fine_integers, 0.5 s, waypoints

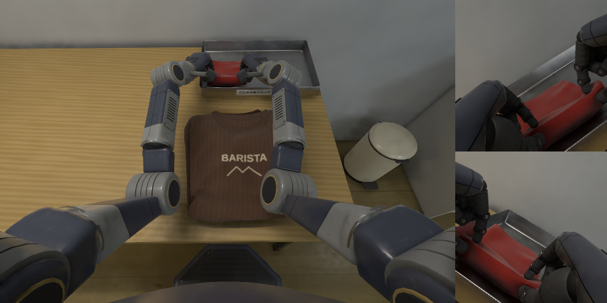R 717 -50 857, 30 31 -90, 92 17 36, 1, tips 15 34 124, 16 58 126, 7 43 70, -10 41 61, -21 39 55. L 718 57 859, 30 -30 -90, -91 17 -36, 2, tips 17 -34 124, 16 -59 125, 7 -44 71, -10 -40 61, -21 -40 56. Base. Head 0 60. Camera 101 0 1409, 49 0 -87, 0 -100 0
71740,-5046,85683,18700,23723,6782,143,1512,3395,12411,1573,5816,12571,667,4260,7029,-1022,4080,6132,-2149,3933,5549,71778,5706,85871,-18704,23673,-6768,159,1672,-3448,12400,1599,-5857,12548,650,-4358,7071,-991,-4035,6143,-2115,-3973,5562,0,0,0,2,10503

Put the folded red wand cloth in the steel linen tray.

71771,-5057,85693,18702,23723,6780,1038,1522,2819,12422,1511,6434,12597,663,4260,7318,-1018,4068,6600,-2091,3873,5820,71782,5710,85887,-18707,23674,-6765,985,1516,-2957,12469,1525,-6398,12546,646,-4389,7368,-989,-4047,6589,-2115,-3910,6002,-3,26,1,-163,10490
